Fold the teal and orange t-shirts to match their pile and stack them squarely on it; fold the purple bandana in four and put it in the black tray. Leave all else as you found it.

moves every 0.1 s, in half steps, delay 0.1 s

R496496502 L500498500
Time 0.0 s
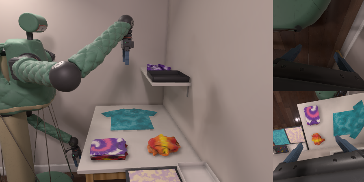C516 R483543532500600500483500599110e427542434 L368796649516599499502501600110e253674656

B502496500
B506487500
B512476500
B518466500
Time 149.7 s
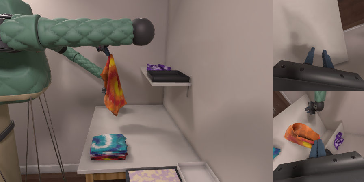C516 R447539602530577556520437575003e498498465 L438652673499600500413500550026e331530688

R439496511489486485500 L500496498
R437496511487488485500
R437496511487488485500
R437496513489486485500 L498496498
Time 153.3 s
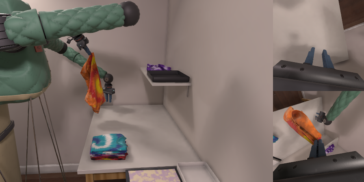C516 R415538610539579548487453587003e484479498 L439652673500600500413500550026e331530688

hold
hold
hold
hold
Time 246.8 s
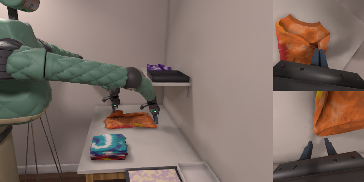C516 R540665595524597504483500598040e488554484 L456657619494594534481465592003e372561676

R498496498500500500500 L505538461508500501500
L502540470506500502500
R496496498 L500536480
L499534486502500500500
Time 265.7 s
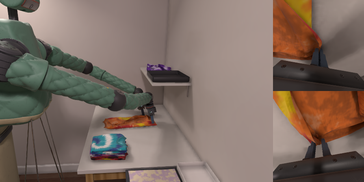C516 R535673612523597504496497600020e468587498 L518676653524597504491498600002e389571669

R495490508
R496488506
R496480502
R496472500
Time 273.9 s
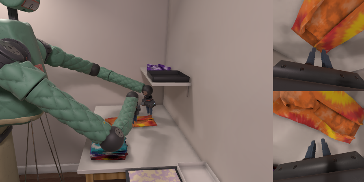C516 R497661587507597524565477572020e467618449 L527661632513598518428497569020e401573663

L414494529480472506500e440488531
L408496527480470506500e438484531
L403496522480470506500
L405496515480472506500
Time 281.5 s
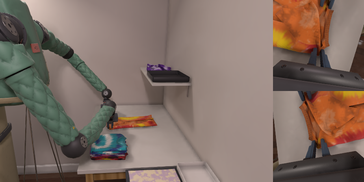C516 R451675591494592538598499519012e427625446 L442676628507593463402500481012e348540678

hold
hold
hold
R502502498500500500494 L502498498502500500494
R506502500500500500494 L506498500502500500494
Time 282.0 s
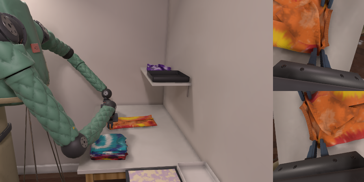C516 R451675591494592538598499519005e427625446 L442675628507593463402500481012e348540678

L504500498500500500494
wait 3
L500498498
hold
hold
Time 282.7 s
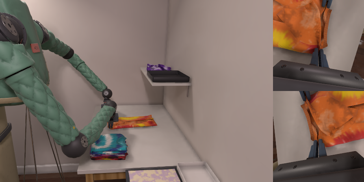C516 R452675591494592538598499519005e427625446 L443676628507593463402500481005e349541678

hold
R496496496 L494492496
R490488495 L488484495
R481482493 L482478495
R471478492e488504507 L473476494
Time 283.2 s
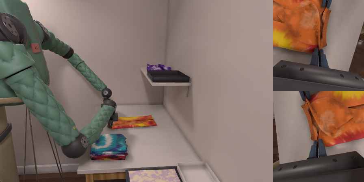C516 R450673590494592538598499519004e427625446 L441673628507593463402500481005e347538678

R461478491e482508503 L461478489
R451478488 L449480488
R447482488 L445482486
R447486488 L447484488
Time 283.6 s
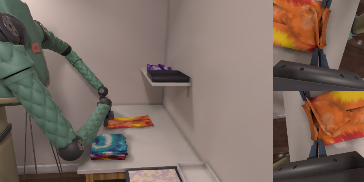C516 R441669588494592538598499519004e423628443 L431669626507593463402500481005e341532680

R453490490 L455490489
R463492491 L463492491
R473492494 L473492492
R479496494 L479494494
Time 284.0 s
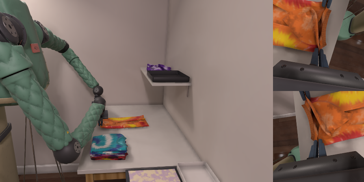C516 R432668587494592538598499519004e420629441 L423668624507593463402500481005e338528680

R488496497 L488496497
hold
R498496498
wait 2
R498492498 L498492496
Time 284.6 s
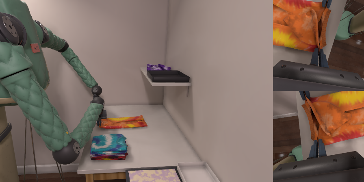C516 R431668587494592538598499519004e419630441 L422668624507593463402500481005e337527680

R498486498e497500514 L498484496
R500478498 L502476498
R504472498 L504472498500500502500
R510464499 L508464499
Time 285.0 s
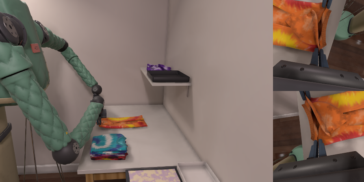C516 R431665587494592538598499519004e419629441 L422665624507593463402500481005e336525681

R514460501498500502500 L514460503500500502500
R520458502 L522460502500500502500
R526460504500500502500 L528460502500500502500
R530462504500500504500 L532462504498500504500
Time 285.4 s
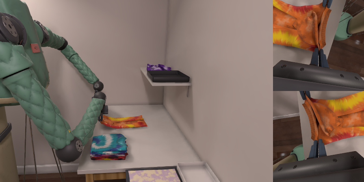C516 R435657587493593537598500519004e424627444 L426657624505593463402498481005e336522681

R536466503498500504500e520486527 L535464505
R543466507498500504500 L542466505500500504500
R545468507500500506500 L547468506500500506500
R549472506500500506500 L551472508
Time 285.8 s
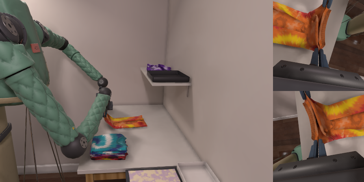C516 R444650589489593536598504519004e429624447 L435650626502593462402495481005e339524681

R553474508498500504500 L555474510498500504500
R557476510498500504500e531476534 L559478507498502506500
R559480509498500506500e527478534 L561480509501500508500
R561484509501500508500 L563484511500500506500
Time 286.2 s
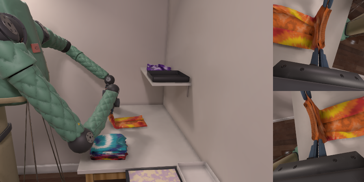C516 R456645591486592535598508519004e435620452 L448645629498592461402490482005e346530680

R563486511500500506500 L565486511500500506500e558536492
R565490511498500506500 L567490509498500506500e563538489
R565494509498500506500 L569492511498500506500e565546485
R567498509498500506500 L567498511501500508500
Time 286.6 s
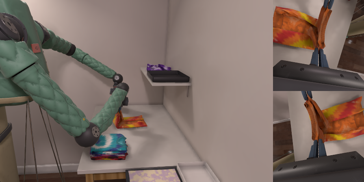C516 R470643594480592535597514519004e442615457 L462643632494592460403485482005e357537678

R565500511498502506500 L567502511501500508500
R565504511500502506500 L567506511500500506500
R563508509500500506500e523468544 L565508511500500506500
R561512509498500506500e520466549 L563510509500500506500
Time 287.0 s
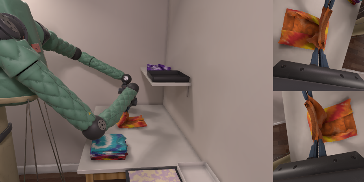C516 R485645597476591534596519518004e448608463 L477645635488591460404480482005e370545674

R557512510498500506500e522462550 L561514509500500506500
R557518508500500504500 L557518510500500506500
R553520508500500504500 L555520510500500504500
R551522506498500504500 L553524508500500504500
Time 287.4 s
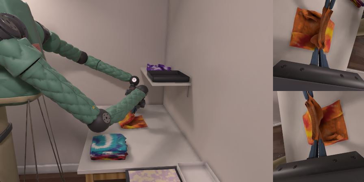C516 R498649600471590533595524519004e452602471 L491649637484590459405475482005e383552669

R547524506500500504500 L547526506500500504500
R541528507500500504500 L542528505500500504500
R539530505 L539530505500500504500e573530456
R531530506500502502500 L533532506
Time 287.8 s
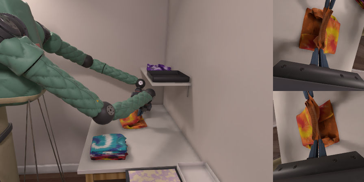C516 R508656602467589533594528519004e455595479 L502656639480589458406471482005e395558662

R528534502 L529532506502500502500
R522534500500500502500 L522534502500500502500
R516534499 L518536501
R510528499 L510532501
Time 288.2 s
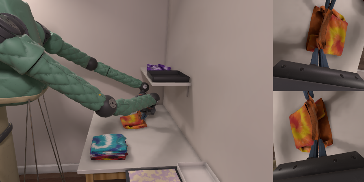C516 R514664603466588533594530518004e456589487 L508664641479588458407469482005e403563656

R504522498 L506526500502500500500
R500516496 L502518498
R496510496500500500500 L500510496
L498502500
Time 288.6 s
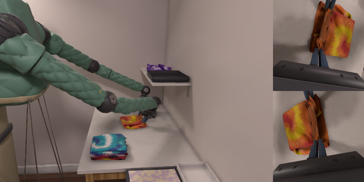C516 R516670603466588532594530518005e456587490 L509670641479588458407469482005e406566653

hold
R498494494
hold
hold
R498488496 L498490496
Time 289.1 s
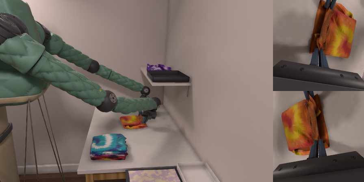C516 R516671603466588532594530518005e456587490 L509671641479588458407469482005e406566653

R496480496 L498480496
R494470494 L496472498
R492464495 L492466499
R486456495500500498500e499496508 L486456495
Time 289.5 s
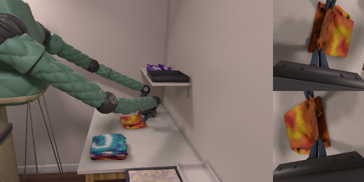C516 R515666603466588532594530518004e457588487 L509666641479588459407469482005e404564655

R481452493 L479452494500500498500
R473450492500500498500 L471450494
R467452493502500498500 L465454493500500496500e479480520
R461458489502500496500 L461456491500500496500
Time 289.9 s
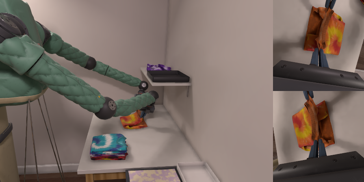C516 R510657602468589533594528518004e455595479 L503656640480589459406471482005e396558662

R455458489502500496500 L455456489502500496500
R451462488502500496500 L449460488502500496500
R447464488502500496500e485522487 L445464488500500496500
R441468487500500496500e481524487 L439470489500500494500
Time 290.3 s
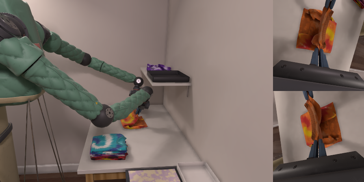C516 R500648600472590534596524518004e452602470 L493648637484590460405475482005e383551669

R439472487500500496500e483522485 L437472487500500494500
R437478485502498494500e483522483 L435476485500500494500
R433482485502498494500e479522484 L431482485502500494500
R431486485502500494500e477522484 L429484485502500494500
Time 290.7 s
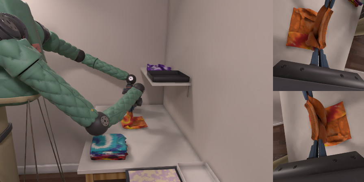C516 R486644597476591534596519519004e447609463 L479644635488591460404480482005e369544675

R429488485502500494500e477522484 L425488484500500494500
R429494483502500494500e475524484 L427492484499500492500
R427500484501500492500e473524484 L425498484501500492500
R427504486501500492500e471522486 L427502484502500494500
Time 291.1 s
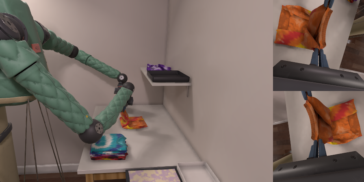C516 R470643594481592535597513518004e441615456 L463643632494592461403485481005e355536679

R429506485502500494500e471520486 L425508484500500494500
R431512483502500494500e471522486 L427512484499500492500
R433516485502500494500e471520488 L433514485501500492500
R435522485502500494500e471520488 L433520485502500494500
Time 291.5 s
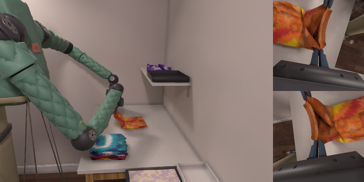C516 R455646591486592536598508518004e434621451 L447646629499592462402491481005e345528680

R437526485500498494500e469518488 L433524485502500494500
R443528486500498494500 L439526487500500494500
R445530488502500496500 L443530488500500494500
R451534490502500496500 L449534488502500496500
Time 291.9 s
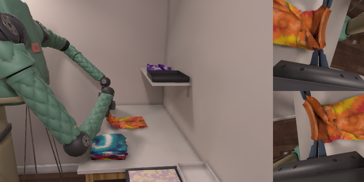C516 R443652589490593537598504519004e427625446 L434652626503592462402496481005e338524681

R455538489502500496500 L453536488502500496500
R461538491502500496500 L459538491
R465542491500500496500e474514496 L463542493502500496500
R471544492500500496500e474512500 L471544492
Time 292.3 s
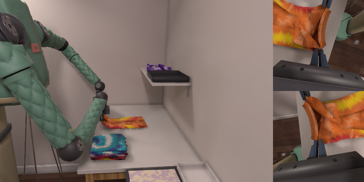C516 R434662587493593537598500519004e421628443 L425662624506593463402498481005e337525681

R477542494 L477542494500500498500
R486538495 L484538495
R490532497 L490532495
R494522498 L496522496
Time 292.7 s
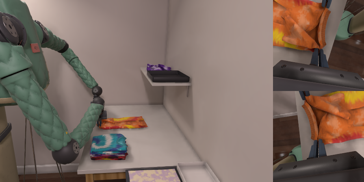C516 R431671587493593537598499519004e418630441 L422670624506593463402499481005e338529680

R498516498 L498514496
L498506498
R498500496502500498500
R498496498
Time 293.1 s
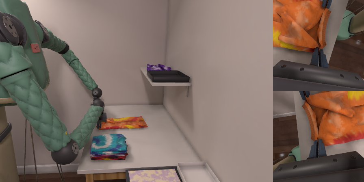C516 R431673586494593537598499519004e418630441 L422673624506593463402499481005e338531680

hold
hold
hold
R500496498500500500522
hold
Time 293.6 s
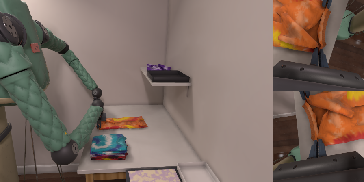C516 R431673587494593537598499519011e418630441 L422673624506593463402499481005e338531680

hold
R498496498
hold
R496496498
R494494496
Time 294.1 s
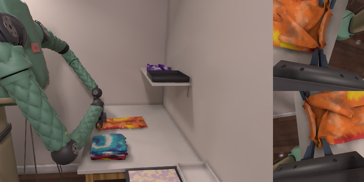C516 R430673587494593537598499519026e418630441 L422673624506593463402499481005e338531680

R492492497
R492486497
R492478497
R494472496
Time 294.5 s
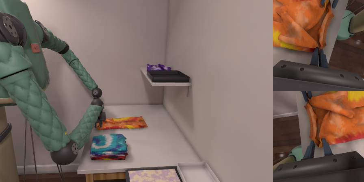C516 R429670586494593537598499519026e418630440 L422673624506593463402499481005e338531680

R496466496
R498470498e501498514
hold
R498494498
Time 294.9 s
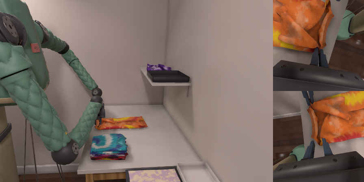C516 R429665586494593537598499519026e418630441 L422673624506593463402499481005e338531680

hold
hold
R510488493500498498514
R523478488498494498500
R537468481498488496500
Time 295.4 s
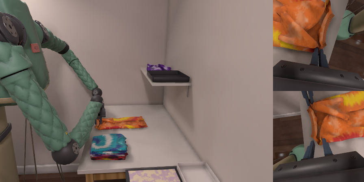C516 R431663585494593537598498521026e420629440 L422673624506593463402499481005e338531680

R546464478496484494500
R557472484493478492500
R562480491493472490500e566464519
R562486495491470491500e564462523
